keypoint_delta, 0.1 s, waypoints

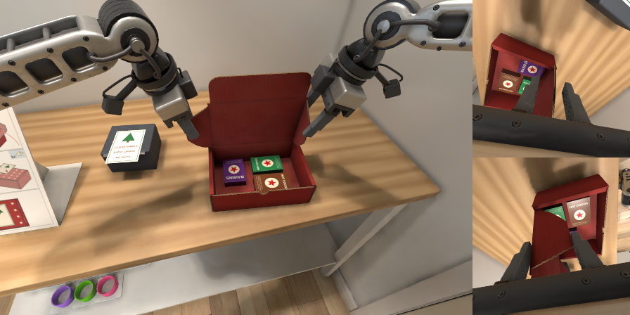R 152 308 388, -35 93 12, 1 14 -99, 61. L -97 308 366, 20 95 23, -35 -15 93, 37. Base. Head -5 48. Camera 485, 0 74 67, 100 0 0

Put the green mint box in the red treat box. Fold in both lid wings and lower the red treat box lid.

R496496510506506487502497495 L497498514500506486500499485 B499500499 E502500
